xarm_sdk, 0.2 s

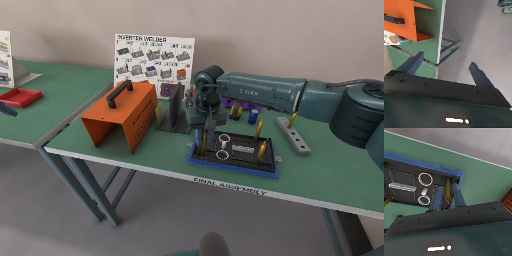R 526 12 890, -1 3 -100, -35 94 3, 24. L 308 407 1067, 43 -1 -90, -89 17 -42, 110. Base. Head 6 41. Camera 113 9 1296, 75 8 -65, 10 -99 0
right.set_servo_cartesian([525.7, 11.8, 889.8, 178.3, -0.1, -159.8])
right.set_gripper_position(188)
left.set_servo_cartesian([308.3, 407.2, 1067.4, -154.9, 3.5, -99.3])
left.set_gripper_position(850)
base.move(0.0, 0.0, 0.0)
head.move(5.8, 40.6)

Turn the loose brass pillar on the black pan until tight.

right.set_servo_cartesian([525.8, 11.0, 887.8, 179.3, -0.5, -144.8])
left.set_servo_cartesian([308.1, 407.3, 1067.5, -154.9, 3.5, -99.3])
